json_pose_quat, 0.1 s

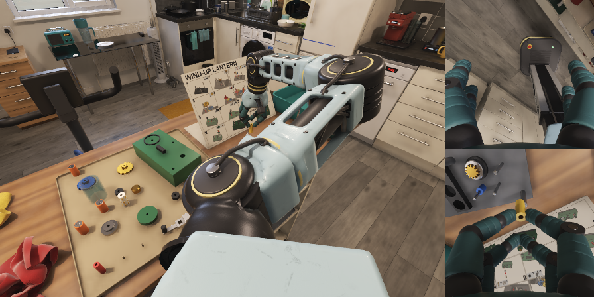R 36 -735 137, 5 -14 -99, 97 25 1, 7, tips 18 -10 130, 19 13 130, -19 5 130, -19 -6 130. L 328 227 281, 0 0 -100, 0 -100 0, 112, tips 19 66 131, 19 -66 131, -19 -66 131, -19 66 131. Base. Head -83 41. Camera 61 -85 564, 9 -75 -66, -99 -12 0
{"right": {"position": [0.036, -0.735, 0.137], "rotation": [0.063, 0.611, 0.788, -0.042], "gripper": 0.007, "thumb": [0.018, -0.010, 0.130], "index": [0.019, 0.013, 0.130], "middle": [-0.019, 0.005, 0.130], "ring": [-0.019, -0.006, 0.130]}, "left": {"position": [0.328, 0.227, 0.281], "rotation": [0.000, 1.000, 0.001, 0.000], "gripper": 0.112, "thumb": [0.019, 0.066, 0.131], "index": [0.019, -0.066, 0.131], "middle": [-0.019, -0.066, 0.131], "ring": [-0.019, 0.066, 0.131]}, "base": [0.000, 0.000, 0.000], "head": [-1.449, 0.718]}

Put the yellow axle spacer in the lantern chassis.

{"right": {"position": [-0.006, -0.742, 0.122], "rotation": [0.056, 0.674, 0.735, -0.050], "gripper": 0.000, "thumb": [0.019, -0.002, 0.127], "index": [0.019, -0.001, 0.125], "middle": [-0.019, -0.010, 0.123], "ring": [-0.019, 0.008, 0.123]}, "left": {"position": [0.328, 0.227, 0.282], "rotation": [0.000, 1.000, 0.000, 0.000]}}
